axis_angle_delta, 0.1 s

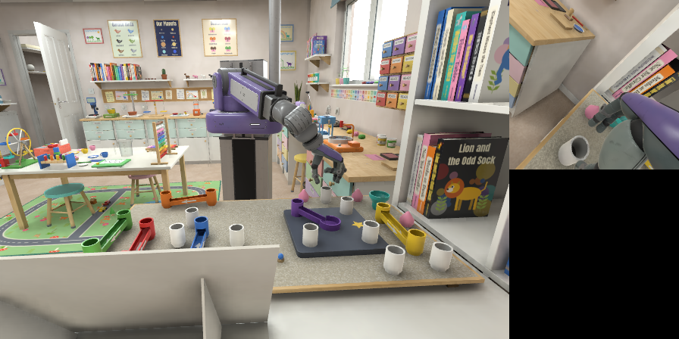R 395 398 113, 0 0 -100, -34 94 0, 50, tips 15 15 122, 24 80 123, 6 80 123, -8 32 78, -18 32 70. Base. Camera 1247 318 415, -94 -18 -30, -18 98 -2

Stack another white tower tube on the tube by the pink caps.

position: -0.1 -0.1 -1.0; rotation: -0.46 0.89 -0.02 0.3; gripper: 4.9; thumb: 0.0 0.1 0.0; index: 0.0 0.0 0.0; middle: 0.0 0.0 0.0; ring: 0.0 0.0 -0.1; little: 0.0 0.0 0.1
base: 0.0 0.0 0.0
